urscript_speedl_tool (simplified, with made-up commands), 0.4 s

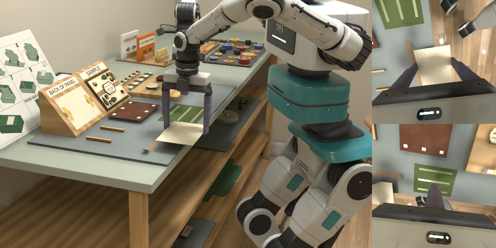R 5 534 1698, 0 100 0, 31 0 95, 0. L 11 575 1472, 0 100 0, 95 0 -31, 110. Base. Camera 626, 1 36 93, 100 -2 0

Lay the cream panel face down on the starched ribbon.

right: speedl(in_tool([0.000, 0.000, 0.000, 0.00, 0.00, 0.00]), a=5)
right: rq_move(254)
left: speedl(in_tool([-0.001, 0.000, 0.010, 0.00, -0.01, 0.00]), a=5)
left: rq_move(44)
set_base([0.000, 0.000, 0.000])
